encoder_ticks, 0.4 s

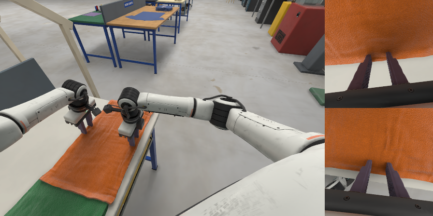R joints 58 18 -70 85 -122 89 10, 490 -46 823, 7 8 -99, 77 -63 0, 35. L joints 79 4 -99 36 -104 74 -92, 649 150 825, 17 20 -97, -77 63 0, 36. Torso joints 392. Base. Head -24 46. Camera 144 -33 1362, 64 -29 -72, -41 -91 0
2710,2250,1249,3012,660,3065,2157,35,2943,2088,917,2460,861,2890,1007,36,392,0,0,2048,1773,2568

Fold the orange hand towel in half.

2707,2248,1247,3006,656,3059,2154,35,2939,2085,916,2451,861,2885,1002,36,392,0,0,2048,1773,2568
